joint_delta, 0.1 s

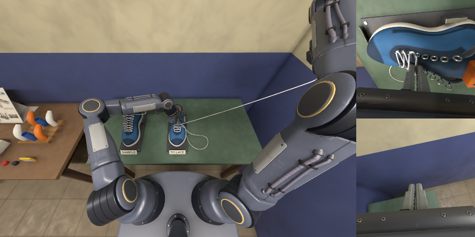R joints -32 20 -59 60 -40 89 -110, 419 -520 560, -9 -64 -77, -99 14 0, 3. L joints 21 70 61 94 -72 64 -36, 484 0 145, 0 -29 -96, 99 -16 5, 4. Torso joints 579. Base. Head 0 54. Camera 47 -1 803, 59 0 -81, 0 -100 0

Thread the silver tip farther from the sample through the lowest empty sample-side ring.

R500500500500500500500497 L506501502500497504503496 B500500500
